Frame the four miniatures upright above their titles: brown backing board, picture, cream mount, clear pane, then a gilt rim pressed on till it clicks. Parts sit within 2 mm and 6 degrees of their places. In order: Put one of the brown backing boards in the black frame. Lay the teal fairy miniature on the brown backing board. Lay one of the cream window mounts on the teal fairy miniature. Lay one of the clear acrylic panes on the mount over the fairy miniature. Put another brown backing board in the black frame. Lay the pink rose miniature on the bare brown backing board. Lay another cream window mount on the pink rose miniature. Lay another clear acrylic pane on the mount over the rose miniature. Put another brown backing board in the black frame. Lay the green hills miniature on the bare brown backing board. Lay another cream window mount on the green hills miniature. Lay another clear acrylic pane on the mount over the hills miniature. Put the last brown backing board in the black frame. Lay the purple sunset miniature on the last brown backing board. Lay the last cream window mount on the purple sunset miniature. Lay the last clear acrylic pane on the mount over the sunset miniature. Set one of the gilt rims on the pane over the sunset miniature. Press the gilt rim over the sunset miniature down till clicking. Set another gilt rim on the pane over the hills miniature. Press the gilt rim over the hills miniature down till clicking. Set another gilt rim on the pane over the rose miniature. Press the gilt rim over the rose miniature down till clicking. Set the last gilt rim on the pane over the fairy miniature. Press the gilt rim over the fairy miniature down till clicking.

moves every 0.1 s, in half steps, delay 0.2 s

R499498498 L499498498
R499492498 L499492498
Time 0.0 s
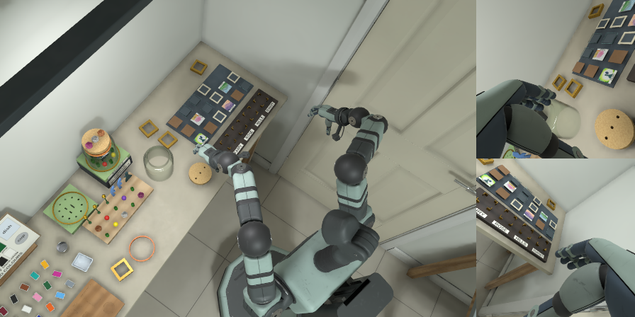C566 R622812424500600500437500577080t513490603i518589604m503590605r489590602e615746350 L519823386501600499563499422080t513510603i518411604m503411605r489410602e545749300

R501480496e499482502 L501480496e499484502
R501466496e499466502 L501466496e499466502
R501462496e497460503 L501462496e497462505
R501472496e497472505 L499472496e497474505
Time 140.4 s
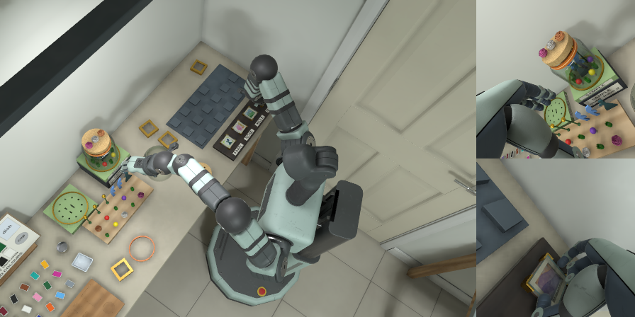C566 R579875485500600500556500583028t513512591i513568592m505537554r491535549e560762443 L462816370501600500596499471080t513510603i518411604m503411605r489410602e531741313

Rm500500504r500500504
Rm500500503
R501490498
R501478498
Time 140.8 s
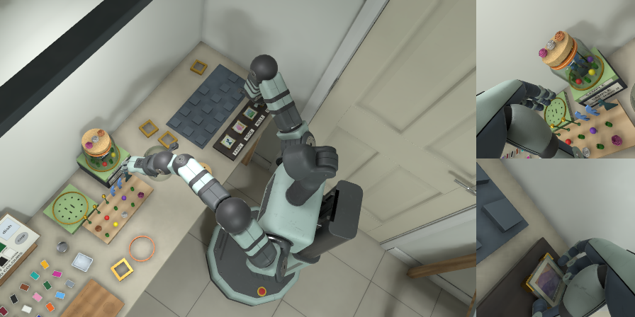C566 R579875485500600500556500583035t512506594i512572595m505536561r491534554e560762443 L462816370501600500596499471080t513510603i518411604m503411605r489410602e531741313

R492464502500494500500
R478452511500484500500
R462456519500474500500
R452474527500466500500
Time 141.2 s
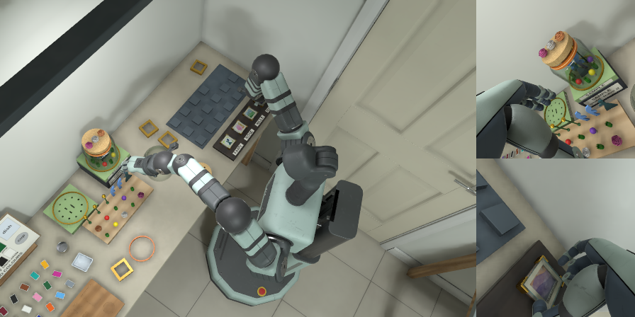C566 R578870485500600500553500585035t512506594i512572595m505536562r491534555e562756440 L462816370501600500596499471080t513510603i518411604m503411605r489410602e531741313

R444492531500462500500
R443500531500462500500
R444500531500460500500
R444498531501460502500
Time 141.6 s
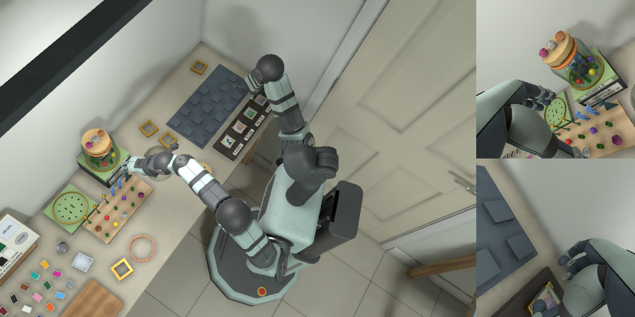C566 R567866491500600500531500595035t512506594i512572595m505536562r491534555e563755439 L462816370501600500596499471080t513510603i518411604m503411605r489410602e531741313

R444496531501460502500
R444498531500460500500
R444498531500462500500
R442500529501462502500
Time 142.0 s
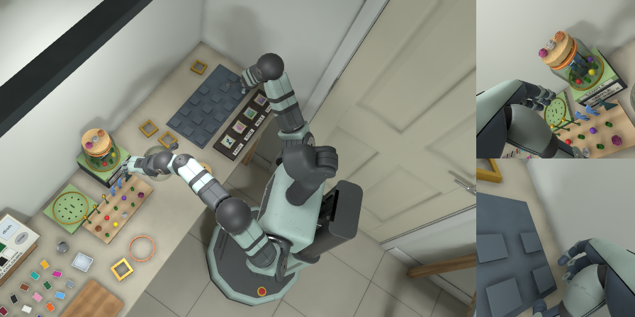C566 R555866499500600500502500600035t512506594i512572595m505536562r491534555e564757441 L462816370501600500596499471080t513510603i518411604m503411605r489410602e531741313

R442498529501460502500
R444498531500460500500
R446498530500460500500
R444498531501460502500
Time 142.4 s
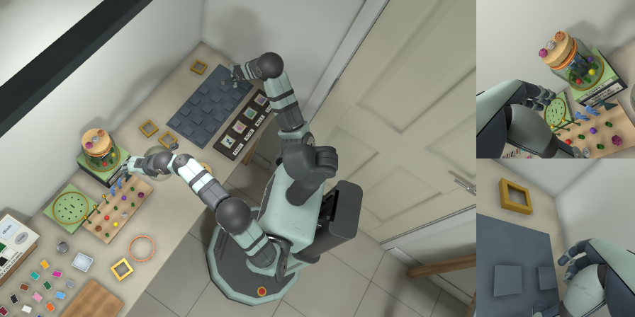C566 R542866506500600500473500596035t512506594i512572595m505536562r491534555e564760445 L462816370501600500596499471080t513510603i518411604m503411605r489410602e531741313

R444498531501460502500
R444498531500462500500
R444498529500462500500
R442496529501460502500
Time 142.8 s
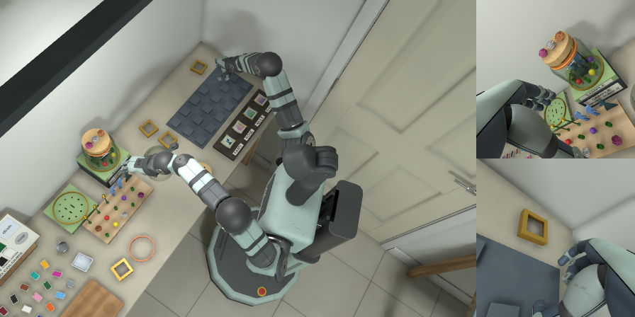C566 R530866513500600500446500584035t512506594i512572595m505536562r491534555e564767450 L462816370501600500596499471080t513510603i518411604m503411605r489410602e531741313

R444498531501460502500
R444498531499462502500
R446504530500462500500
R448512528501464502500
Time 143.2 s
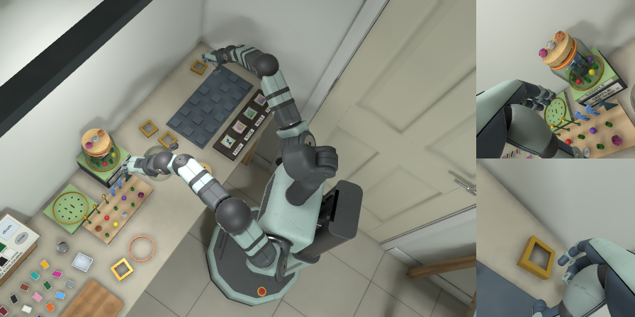C566 R518866520500600500424500565035t512506594i512572595m505536562r491534555e564778456 L462816370501600500596499471080t513510603i518411604m503411605r489410602e531741313

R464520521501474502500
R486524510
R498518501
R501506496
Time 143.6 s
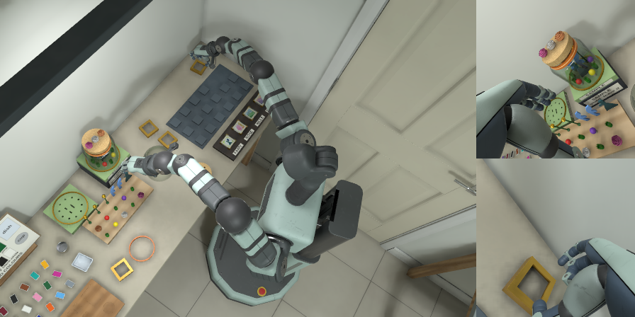C566 R508870525501600500411501546035t512506594i512572595m505536562r491534555e564795460 L461816370501600499596499471080t513510603i518411604m503411605r489410602e531741313

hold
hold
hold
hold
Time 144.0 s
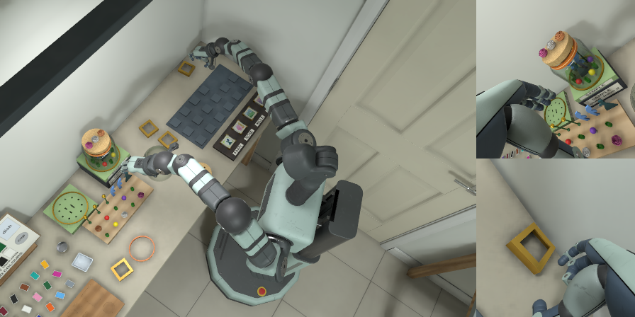C566 R508872526500600500412500547035t512506594i512572595m505536562r491534555e564796460 L462816370501600500596499471080t513510603i518411604m503411605r489410602e531741313

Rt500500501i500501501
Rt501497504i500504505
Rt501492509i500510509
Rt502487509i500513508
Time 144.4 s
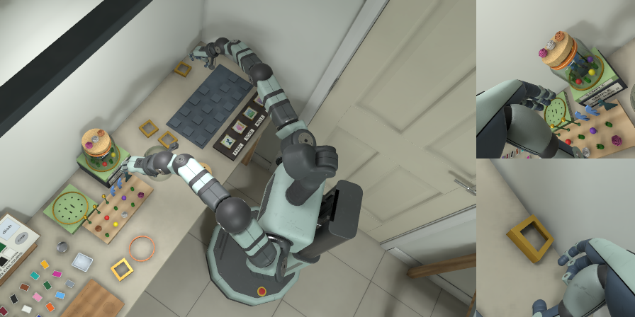C566 R508872526500600500412500547037t513505595i512574597m505536562r491534555e564796460 L462816370501600500596499471080t513510603i518411604m503411605r489410602e531741313

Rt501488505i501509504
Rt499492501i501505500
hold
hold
